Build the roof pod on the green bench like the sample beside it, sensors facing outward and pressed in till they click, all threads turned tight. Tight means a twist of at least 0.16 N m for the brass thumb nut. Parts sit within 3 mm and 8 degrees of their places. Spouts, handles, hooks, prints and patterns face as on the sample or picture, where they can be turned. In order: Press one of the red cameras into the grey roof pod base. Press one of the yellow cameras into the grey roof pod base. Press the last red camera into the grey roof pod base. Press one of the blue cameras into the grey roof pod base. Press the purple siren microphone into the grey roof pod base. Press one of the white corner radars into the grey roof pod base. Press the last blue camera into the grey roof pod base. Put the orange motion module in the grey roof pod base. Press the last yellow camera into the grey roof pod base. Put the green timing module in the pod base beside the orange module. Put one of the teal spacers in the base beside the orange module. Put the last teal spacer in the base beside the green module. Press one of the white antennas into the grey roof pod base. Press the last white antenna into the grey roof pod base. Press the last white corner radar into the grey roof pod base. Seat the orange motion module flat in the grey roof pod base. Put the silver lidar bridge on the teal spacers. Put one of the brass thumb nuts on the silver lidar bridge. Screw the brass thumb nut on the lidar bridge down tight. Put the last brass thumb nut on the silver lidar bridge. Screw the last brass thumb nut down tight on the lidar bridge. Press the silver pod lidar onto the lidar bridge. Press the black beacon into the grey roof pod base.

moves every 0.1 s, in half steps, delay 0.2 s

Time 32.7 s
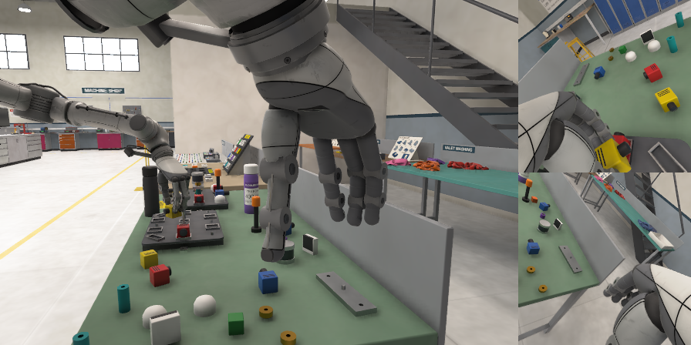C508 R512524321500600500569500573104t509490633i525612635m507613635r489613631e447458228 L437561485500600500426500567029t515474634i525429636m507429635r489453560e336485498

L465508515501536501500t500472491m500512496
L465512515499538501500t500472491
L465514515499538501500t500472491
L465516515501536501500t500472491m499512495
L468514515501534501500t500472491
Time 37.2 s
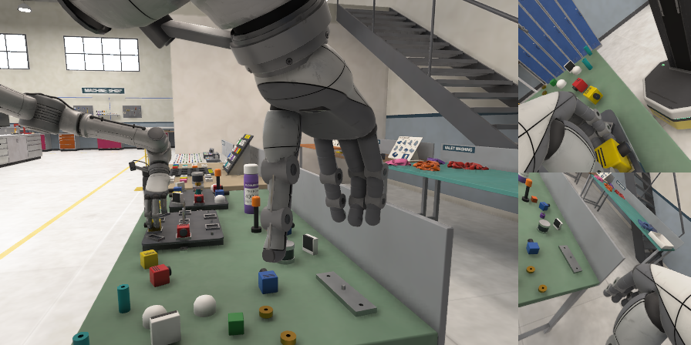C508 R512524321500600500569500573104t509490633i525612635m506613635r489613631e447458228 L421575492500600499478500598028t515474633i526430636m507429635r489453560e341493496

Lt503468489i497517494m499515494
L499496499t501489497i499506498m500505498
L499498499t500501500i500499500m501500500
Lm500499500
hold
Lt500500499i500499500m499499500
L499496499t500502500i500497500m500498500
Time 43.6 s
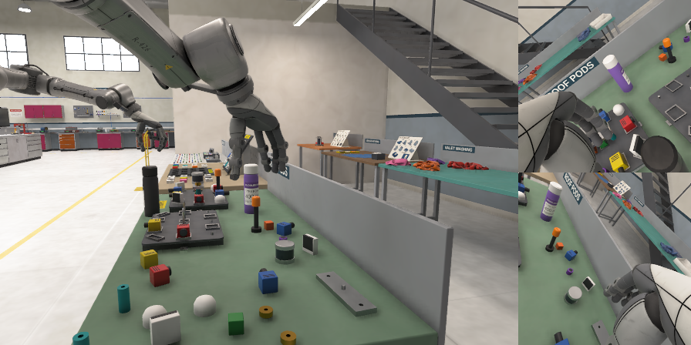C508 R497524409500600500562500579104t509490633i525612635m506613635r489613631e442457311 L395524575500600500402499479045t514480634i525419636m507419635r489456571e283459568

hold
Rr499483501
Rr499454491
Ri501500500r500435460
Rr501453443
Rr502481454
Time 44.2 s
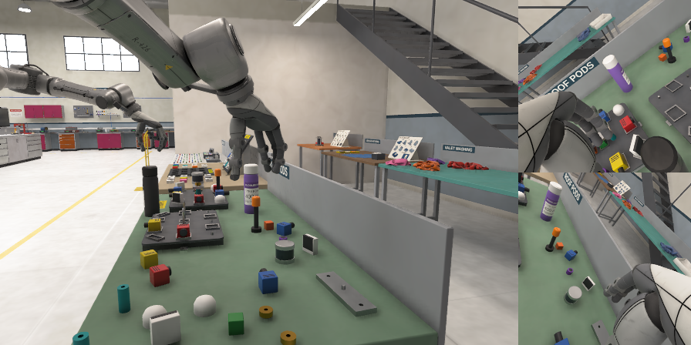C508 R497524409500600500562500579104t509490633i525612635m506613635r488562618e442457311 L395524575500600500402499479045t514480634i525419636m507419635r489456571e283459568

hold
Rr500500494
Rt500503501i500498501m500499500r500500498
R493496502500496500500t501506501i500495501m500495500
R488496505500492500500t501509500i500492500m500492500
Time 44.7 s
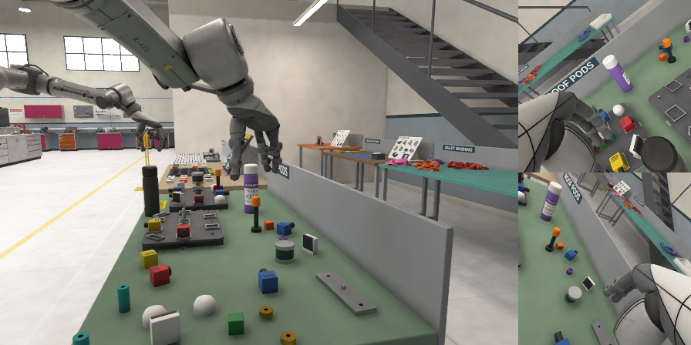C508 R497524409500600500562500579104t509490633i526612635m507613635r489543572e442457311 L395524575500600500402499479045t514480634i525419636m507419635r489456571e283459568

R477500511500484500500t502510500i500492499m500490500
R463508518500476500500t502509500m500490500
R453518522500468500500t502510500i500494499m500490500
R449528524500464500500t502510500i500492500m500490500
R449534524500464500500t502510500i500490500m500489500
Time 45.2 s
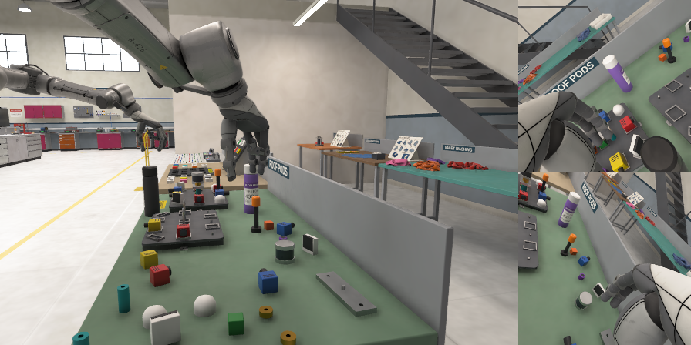C508 R491525412500600499549500587080t511504634i526600635m506600635r489543571e442457311 L395524575499600500402499479045t514480634i525419636m507419635r489456571e283459568

R449536521501464501500t501504500i500494500m500495500
R447538520501464501500t501503500i500495500m500495500
R444540517500464500500t500501500i500498500m500498500
R444544514500464500500t501514499i499492500m500492499r500500498
R446546516500464500500t500501500i500498500m500499500r500500501
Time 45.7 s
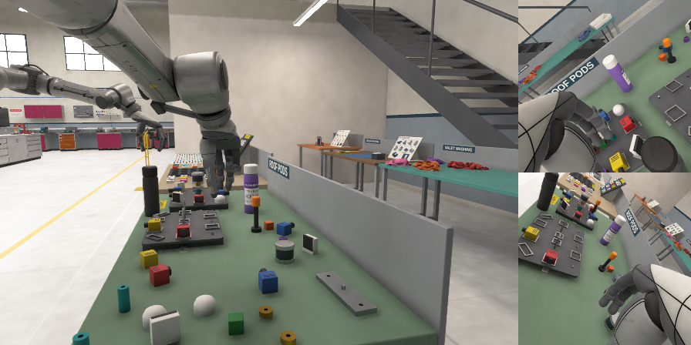C508 R478535419500600500517500599058t513514634i526589635m506588635r489543571e444462313 L395524575499600500402499479045t514480634i525419636m507419635r489456571e283459568

R445546513501464501500i500499500r500500501
R444548509500464503500r500500501
R444552506499464501500
R442554505500464500500
R442556505500464500500
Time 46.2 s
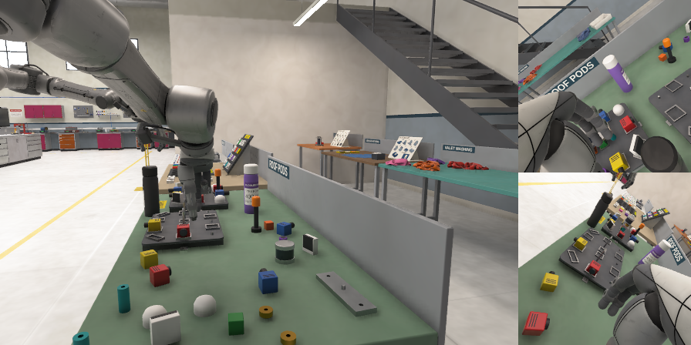C508 R462549422500600500480500598054t513516634i525586635m506586635r489543572e448471318 L395524575499600500402499479045t514480634i525419636m507419635r489456571e283459568

R442558502500464500500e513538525
R446562500500466500500e513538528
R452560500500470500500
R463548499500478500500
R477534498500488500500
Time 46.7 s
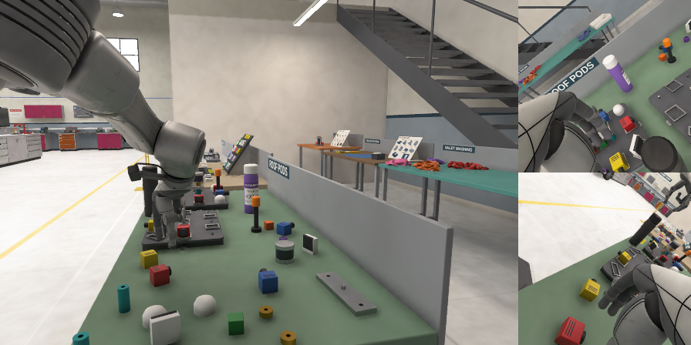C508 R448564423500600500452500588054t513516634i525586635m506586635r489543571e450479322 L395524575500600500402499479045t514480634i525419636m507419635r489456571e283459568

R490516499500494500500
R496504499
hold
hold
R499514499t501503500i500498500m500497500
R499530499t501506500i500495500m500495500
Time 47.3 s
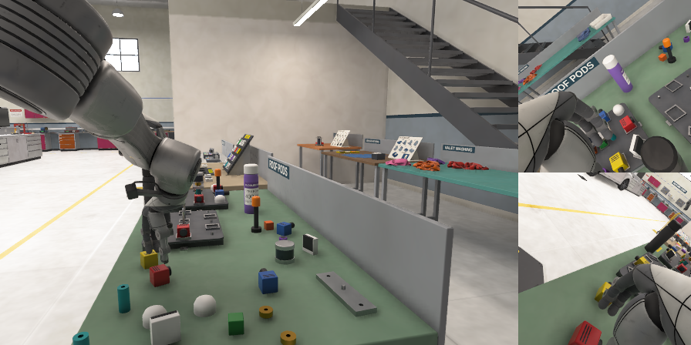C508 R444571423500600500444500583054t513516634i525586635m506586635r489543571e451484325 L395524575500600500402499479045t514480634i525419636m507419635r489456571e283459568

R499540499m500495500
R499540499501500501500t501504500i500495500m500495500
R499530499t501504500i500496500m500495500
R499518499i500496500m500495500
R499508499t501503500i500496500m500495500
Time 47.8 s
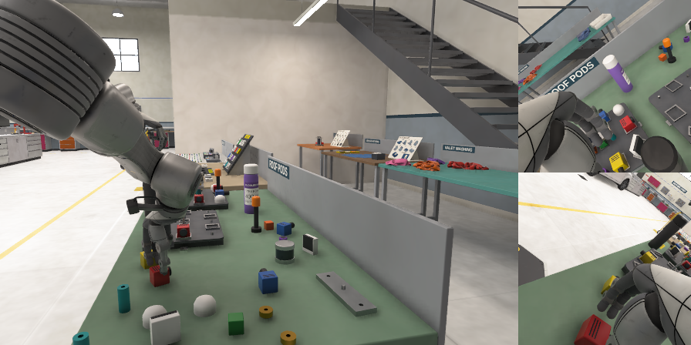C508 R444579423499600500444499583042t514522634i525580635m506579635r489543571e450490327 L395524575500600500402499479045t514480634i525419636m507419635r489456571e283459568

Rt501503500i500496500m500495500
Rt501504500i500496500m500495500
Rt500499500i500496500m501500500
Ri500495500
Rt500505499i500499500m500497499
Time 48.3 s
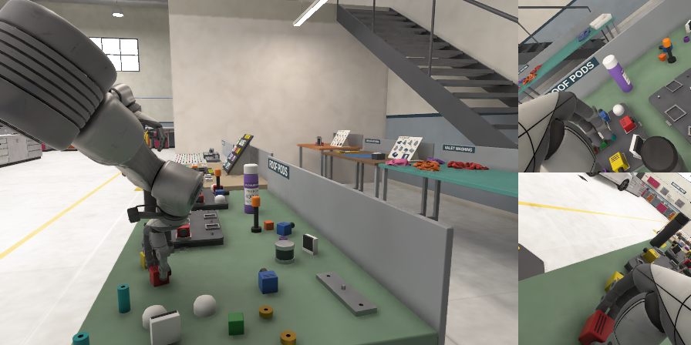C508 R444581423499600500444500583032t514525634i525574635m506573636r489543571e450491327 L395524575500600500402499479045t514480634i525419636m507419635r489456571e283459568

Rt501516497i500496499m499492498r500500497
Rt502524494i499492497m499489496
Rt502524494i499490497m500489496r500500497
Rt502523494i499489497m500488496r500500497
Rt502523494r500500497
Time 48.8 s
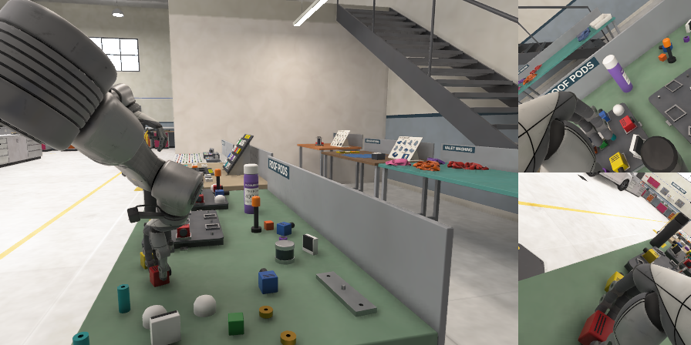C508 R444581423499600500444500583030t515527634i526572635m507572635r489543569e450491327 L395524575500600500402499479045t514480634i525419636m507419635r489456571e283459568

Rt502523493r500500497
R499496499t502526492i498489497m499487495r500501497
R499486501t503528491i498488496m499486494r500501497
R500474508t503528491i498487496m499485494r500501497
R503462530500504500500t503528491
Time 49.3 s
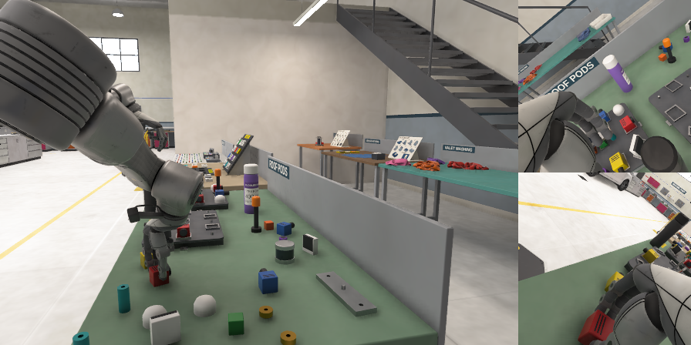C508 R444581423499600500444500583029t515527634i526572635m507572635r489544564e450491327 L395524575500600500402499479045t514480634i525419636m507419635r489456571e283459568

R505452555500506500500t503528491r500501498
R509450577500508500500t503528491
R511454590500510500500t503528491r500502499
R510460597500510500500t503528491
R511466599500510500500t503528491
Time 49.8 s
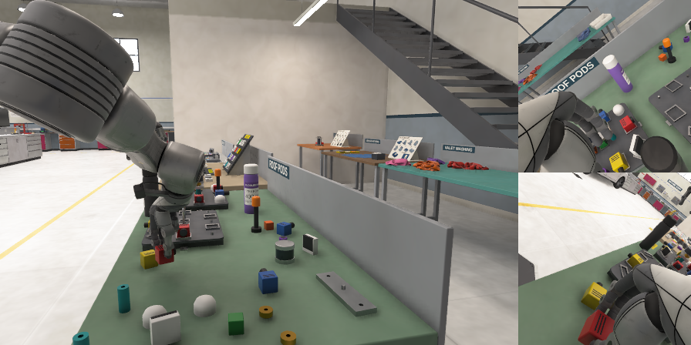C508 R446570437499600500448500586029t515527634i526572635m507572635r489546561e455491337 L395524575499600500402499479045t514480634i525419636m507419635r489456571e283459568

R511468599501512499500t502528491e525514586
R511470599501512499500t502528491e522510587
R511470599501510499500t502528491
R511472599501510499500t502528491
R511472599503512500500t502528491
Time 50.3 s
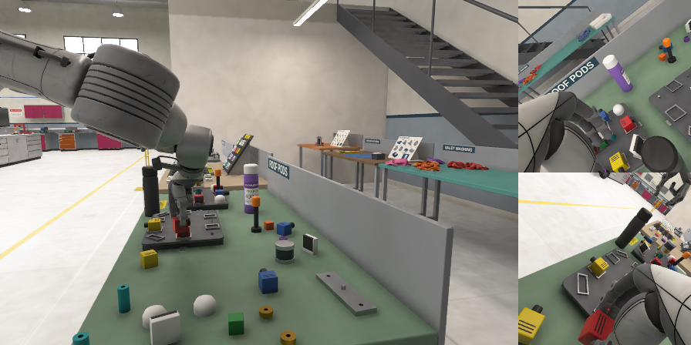C508 R449562464499600499457500590029t515527634i526572635m507572635r489547560e461494359 L395524575499600500402499479045t514480634i525419636m507419635r489456571e283459568

R511476599503512500500t502528491
R513486600501512499500t502528491
R513500600501512499500t502528491
R513514597501510499500t502528491
R513524597501510499500t502528491
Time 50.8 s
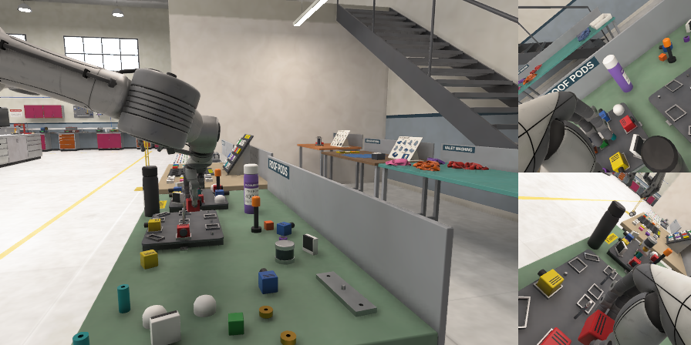C508 R452557489499600499466500594029t515527634i526572635m507572635r489547560e462496379 L395524575499600500402499479045t514480634i525419636m507419635r489456571e282459568

R513528597501512499500t502528491
R512528594503512497500t502528491
R511528587503510497500t502528491
R510526576503508497500t502528491
R509520553503506497500t502528491
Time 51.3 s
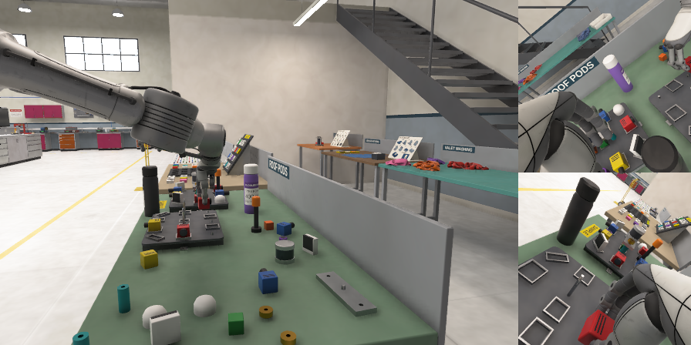C508 R456564519498600499477501597029t515527634i526572635m507572635r489547560e453501411 L395524576499600500402499479045t514480634i525419636m507419635r489456571e282458568

R505512531503504497500t502528491
R503504511t502528491
Rt502528491e496496513
Rt502528491
Rt502528491
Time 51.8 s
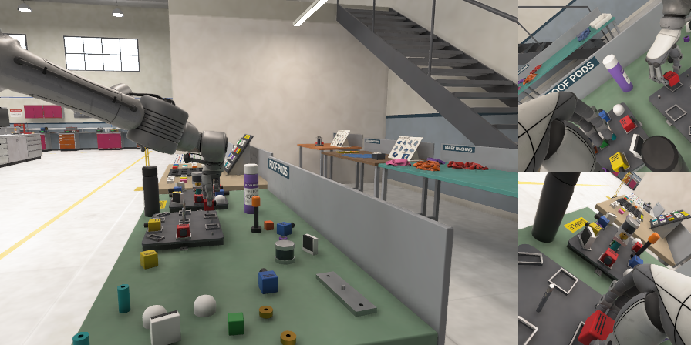C508 R457568530499600500480500598029t515527634i526572635m507572635r489547560e448501421 L395524575500600500402499479045t514480634i525419636m507419635r489456571e282458568

R498500496t502528491
Rt502528491
R498504496t502528491
R498516493503500497500t502528491
R498522493504500496500t502528491
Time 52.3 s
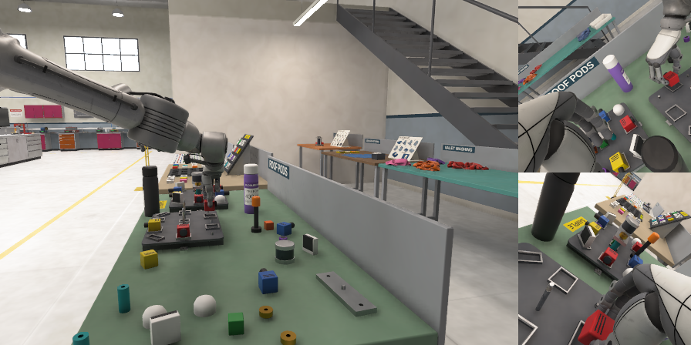C508 R457568530500600500480500598029t515527634i526572635m507572635r489547560e448501421 L395524576500600500402499479045t514480634i525419636m507419635r489456571e282458568

R500520494t502528491
R500514497t502528491
R498512496t502528491
R497508497t502528491
Rt502528491
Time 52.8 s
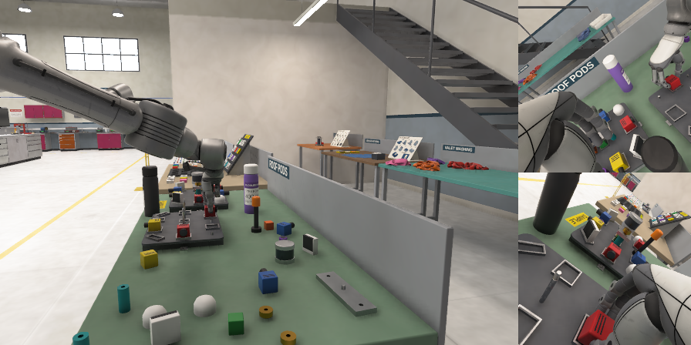C508 R458574530502600502480499598029t515527634i526572635m507572635r489547560e447505420 L395524575500600500402499479045t514480634i525419636m507419635r489456571e282458568

Rt502528491
Rt502528491
Rt502528491
Rt504539485i497481494m499480491
R498502496t504541483i497480493m499479490
R498508496t504541482m499478490
R498514496t504541482
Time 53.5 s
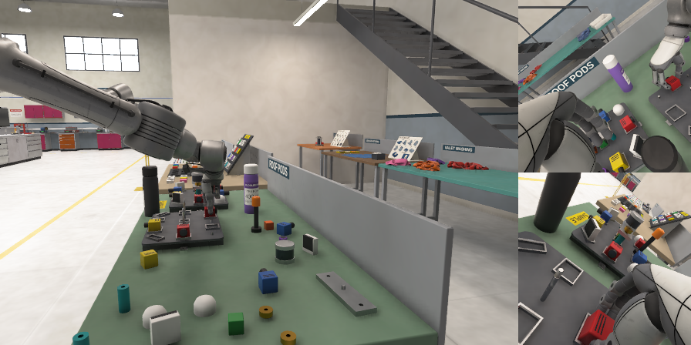C508 R457574530502600502480498598028t515527634i525572635m507572635r489547560e447505420 L395524575500600500402499479045t514480634i525419636m507419635r489456571e283458568

R498520496t504541482
R498526496t504541483
R498530496t505541483m498479491
R498536496t505542482
R498538496t505542482
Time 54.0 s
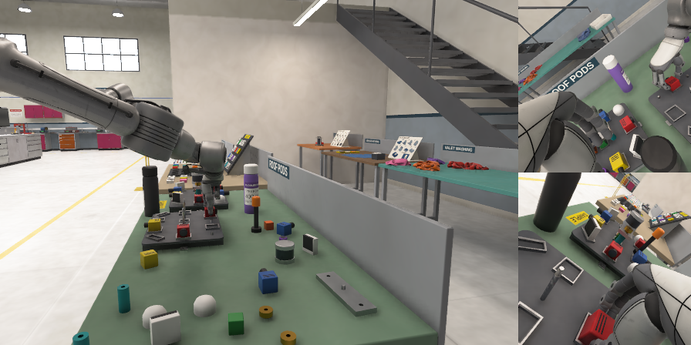C508 R457575530502600503480498598028t515527633i525571635m507571635r489547560e446505421 L395524575500600500402500479045t514480634i525419636m507419635r489456571e283459568

Rt505542483
R500538494t505542483
Rt505542483
Rt505542483
R500530494t505542483
R500518494t505542483
R500508494t505542483
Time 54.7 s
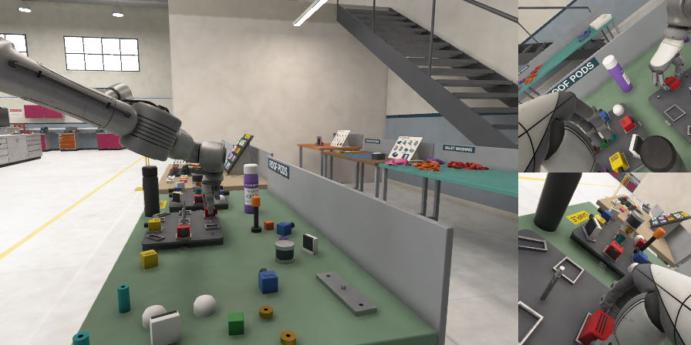C508 R457575530502600502480498598028t515527633i525571634m507571634r489547560e445505422 L395524575500600500402500479045t514480634i525419636m507419635r489456571e283459568

R498498493t505542483
R497494495t505542483
R498494496t505542483
Rt505542483
Rt505541483i498480493
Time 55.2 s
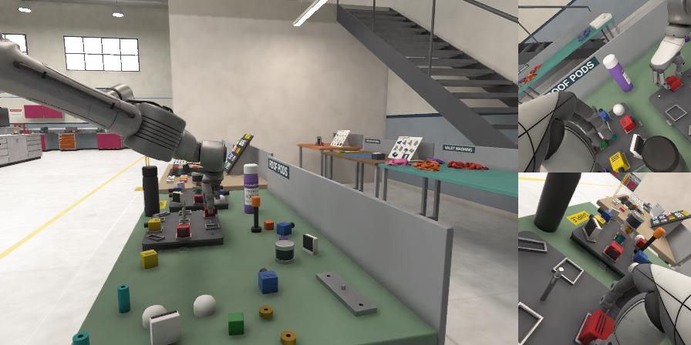C508 R457575530502600501480499598028t515527633i525571635m507572635r489547560e447505420 L395524576499600499402499479045t514480634i525419636m507419635r489456571e283459568

Rt505541483m499478490
R498496496t502522494i499489497m500489496
R498498496t500501500i499500500m500499500
R498500496t500499500i499501500m500501500
hold
R500500497i500501500m500500499
Rt500499500m500501500
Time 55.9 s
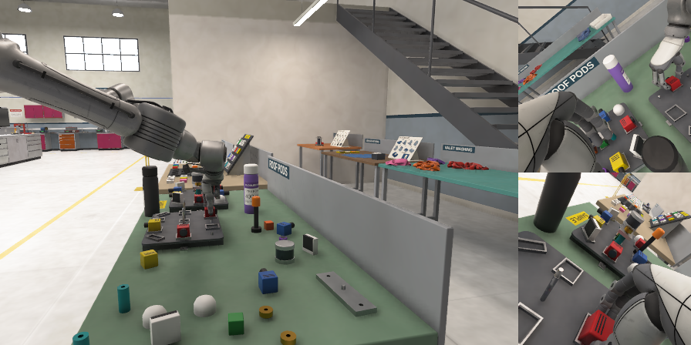C508 R457575530502600502480498598032t514525634i525573635m507573636r489547560e447505420 L395524575500600500402499479045t514480634i525419636m507419635r489456571e282458568

Rt499496500i500504500m500504500
Rt499493500i500508500m500508500r500498505
Rt499495500m500506500r500497507
R498498496t500498500i501503500r500497507
Rt500501500r500499506
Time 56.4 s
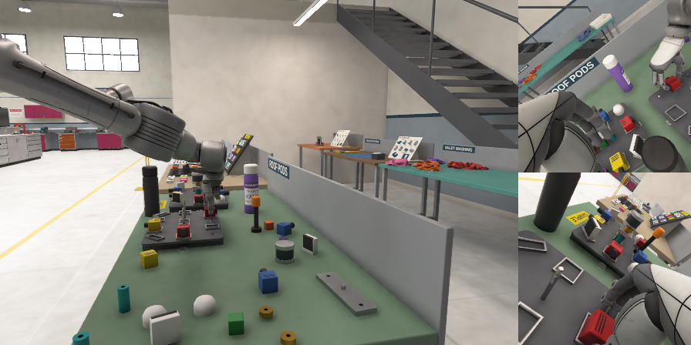C508 R458575530502600502480499598044t514520634i525580635m507580635r489545563e446505420 L395524575500600500402499479045t514480634i525419636m507419635r489456571e283458568

hold
hold
R498486496t499496500i500504500m500504500r500500501
R500470494m500505500
R504446487500504500500e520472486
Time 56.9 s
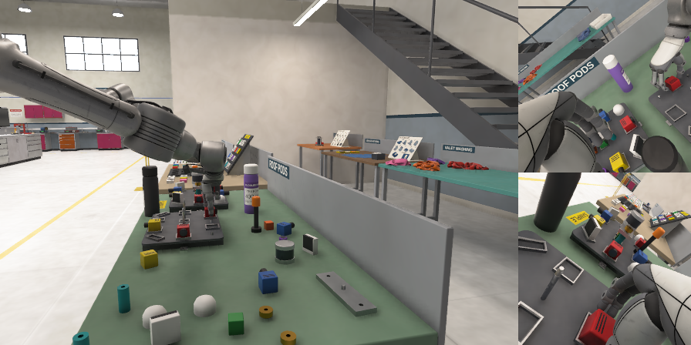C508 R458575530502600502480499598045t514520634i526581635m507581635r489544571e446505420 L395524575500600500402499479045t514480634i525419636m507419635r489456571e282458568

R508434473500510500500e532468470
R521450441499520501500i500501500
R532476416499530501500
R538494403500536503500
R537502402500536503500
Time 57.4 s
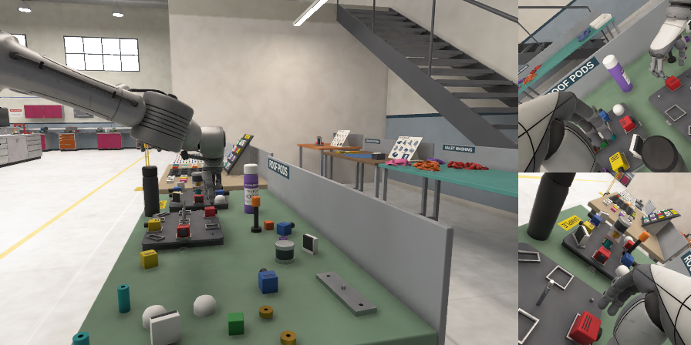C508 R461563521502600501491499600054t513516634i526586635m507586635r489544571e455501406 L395524576500600499402500479045t514480634i525419636m507419635r489456571e282458568

R537504402500536500500
R537504404500536500500
R537506402499536501500
R537506402499534501500
R538506403499534501500
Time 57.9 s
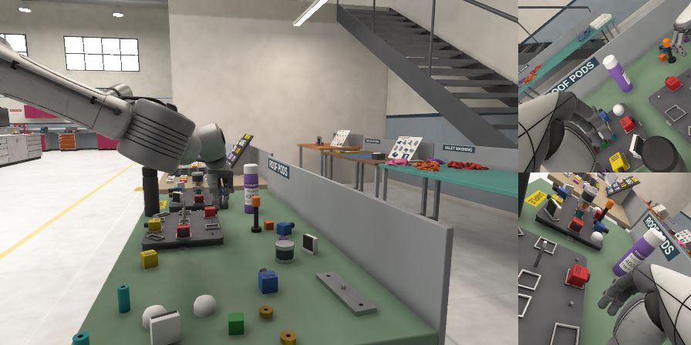C508 R470563498502600501522498598054t513516634i526586635m507586635r489544571e458507384 L395524575500600499402500479045t514480634i525419636m507419635r489456571e282458568

R538504403499536501500
R537504404499536501500e490504430
R537504404499536499500e489500431
R537504404499536499500
R537504404499534501500
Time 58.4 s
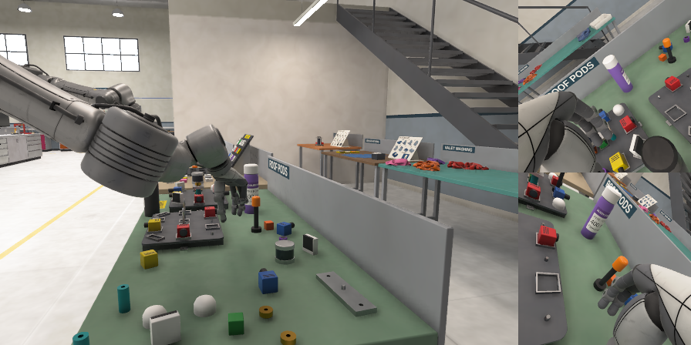C508 R481564472501600501553499585054t513516634i526586635m507586635r489544571e455511362 L395524575500600499402500479045t514480634i525419636m507419635r489456571e282459568

R538504403499534501500
R537504404500536500500
R537504404500536500500
R537504404500536500500e482492449
R537506404500536500500e483488453
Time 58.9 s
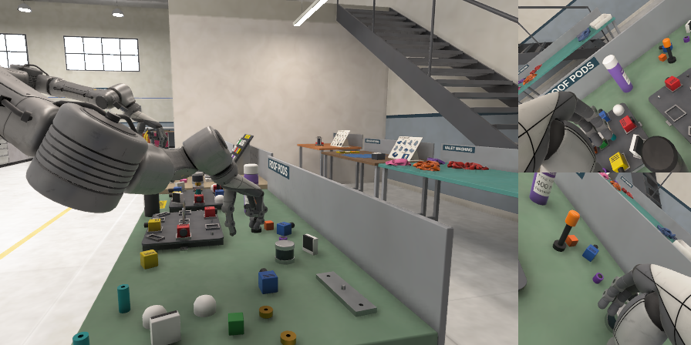C508 R492565444500600501580499560054t513516634i526586635m507586635r489544571e449511340 L395524575500600500402499479045t514480634i525419636m507419635r489456571e282459568

R536510406499534501500
R533514412497532500500
R530516422499530499500
R521516444500520500500
R511514467500512500500
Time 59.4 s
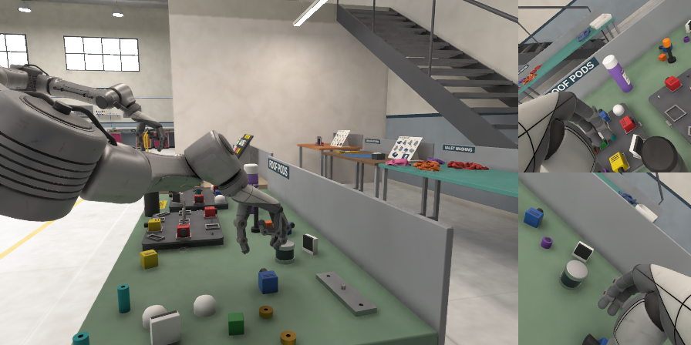C508 R502568420500600500595500532054t513516634i526586635m507586635r489544571e443509328 L395524575500600500402499479045t514480634i525419636m507419635r489456571e283459568

R505506486
hold
hold
hold
hold
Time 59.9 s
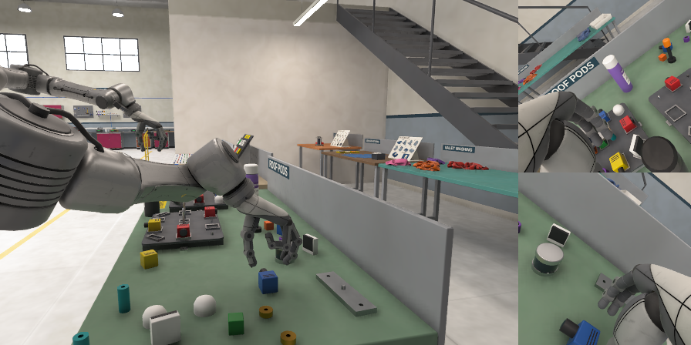C508 R505571413500600500597500524054t513516634i526586635m507586635r489544571e442509327 L395524575500600500402499479045t514480634i525419636m507419635r489456571e283459568

hold
R499500501
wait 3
R497512500t501504500i500497500m500496500
R497528500t501505500i500495500m500495500
R497538500i500495500m500495500
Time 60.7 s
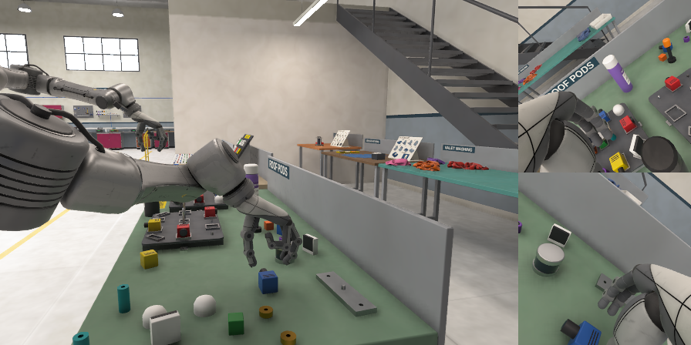C508 R505571414500600500597500524054t513516634i526586635m507586635r489544571e442510327 L395524575500600500402499479045t514480634i525419636m507419635r489456571e283459568

R499538499t501504500i500495500m500495500
R499532499i500495500m500495500
R499520499t500503500i500495500m500495500
Rt500503500i500495500m500495500
Rt500503500i500495500m500495500
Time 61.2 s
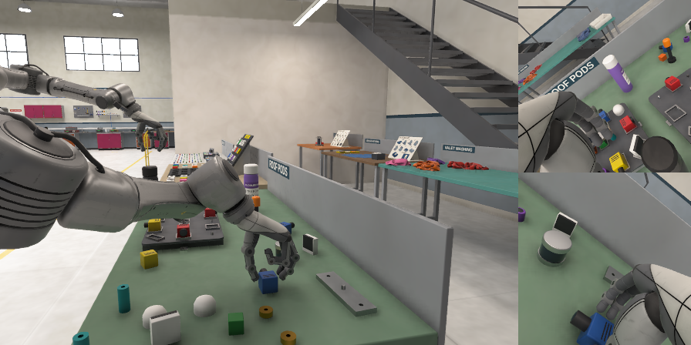C508 R505580414500600500597500524040t514522634i526578635m507578635r489544571e440515329 L395524575500600500402499479045t514480634i525419636m507419635r489456571e283459568

Rt501503500i500495500m500495500
Rt500499500i500495500m500499500
Rt500505499i499498499m500498499
Rt501515497i499496498m500494497r500500497
Rt502523494i499492497m500491496
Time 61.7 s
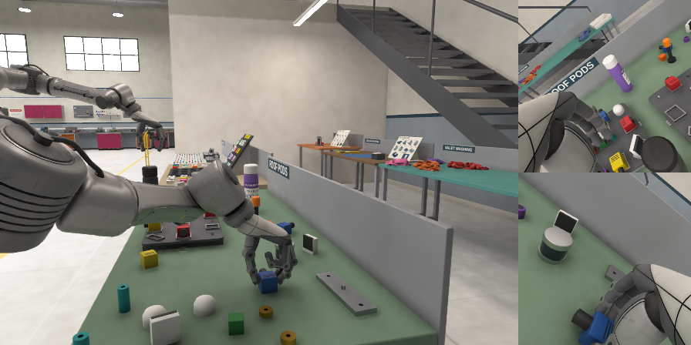C508 R505581414500600500597500524033t514523634i526571636m507573636r489544571e440515329 L395524575500600500402499479045t514480634i525419636m507419635r489456571e283459568

Rt502523494i499490497m500490496r500500497
Rt502522494i499489497m499489496r500500497
Rt502521494r500500497
Rt502521494r500500497
Rt502521494r500501497
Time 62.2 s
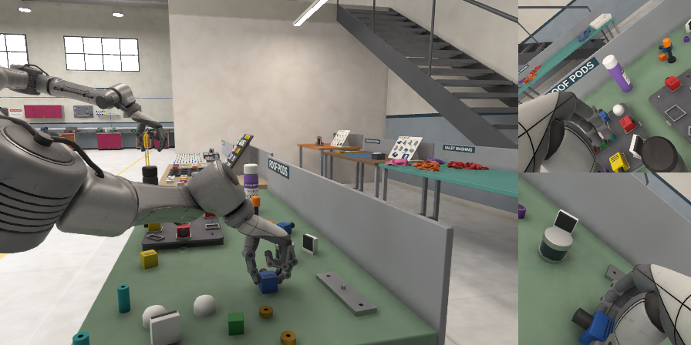C508 R505581414500600500597500524029t515526634i526572635m507572635r489544567e440515329 L395524575500600500402499479045t514480634i525419636m507419635r489456571e283459568

R499496499t502524493i498488497m500488496r500501497
R496486502t502526492i498487496m500487495r500501497e509490502
R492472509500498500500t502527492r500501498
R475464528500488500500t502527492r500501498
R455460551500478500500t502527492r500501499
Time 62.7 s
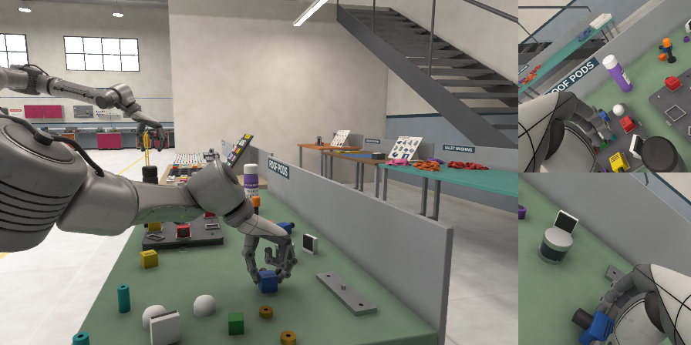C508 R504579415500600500597500525029t515526634i526572635m507572635r489545562e441514329 L395524575499600500402499479045t514480634i525419636m507419635r489456571e283459568

R439462569500472500500t502527492r500501499
R432466579500466500500t502527492e519496530
R430468582500464500500t502527492e522496536
R428470583500466500500t502527492e522500541
R428470583501466501500t502527492
